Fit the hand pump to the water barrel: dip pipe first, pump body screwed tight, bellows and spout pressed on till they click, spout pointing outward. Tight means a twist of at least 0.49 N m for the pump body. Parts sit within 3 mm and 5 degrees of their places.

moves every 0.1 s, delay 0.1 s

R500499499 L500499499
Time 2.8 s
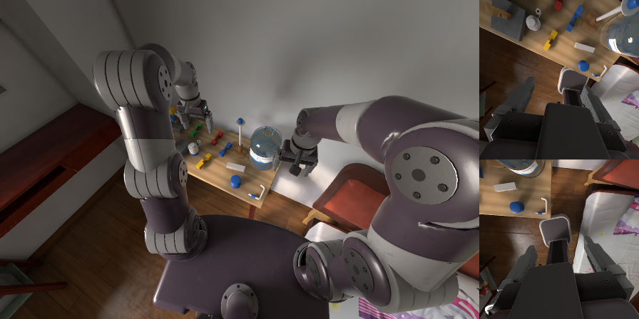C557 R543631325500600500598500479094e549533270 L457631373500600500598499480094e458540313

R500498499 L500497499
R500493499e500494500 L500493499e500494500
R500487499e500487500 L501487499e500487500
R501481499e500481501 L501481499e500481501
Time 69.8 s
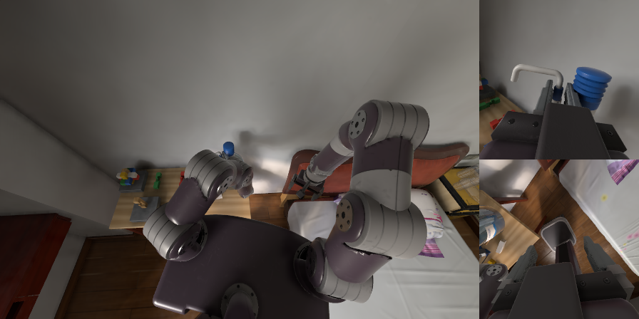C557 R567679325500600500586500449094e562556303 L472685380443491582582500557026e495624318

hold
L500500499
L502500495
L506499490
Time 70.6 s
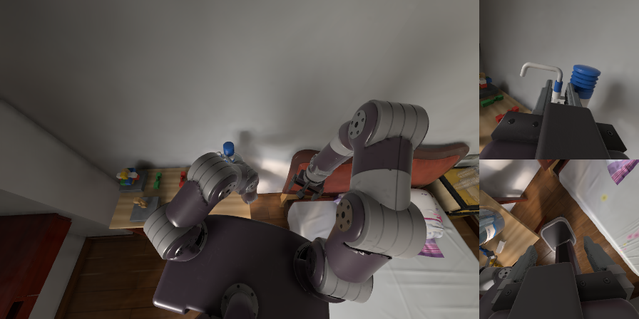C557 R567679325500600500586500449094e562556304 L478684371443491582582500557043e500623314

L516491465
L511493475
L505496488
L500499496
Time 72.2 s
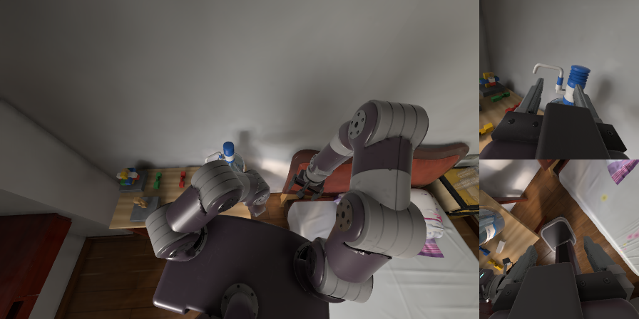C557 R567679325500600500586500449094e562556304 L484681358443491582582500557060e507619303

done
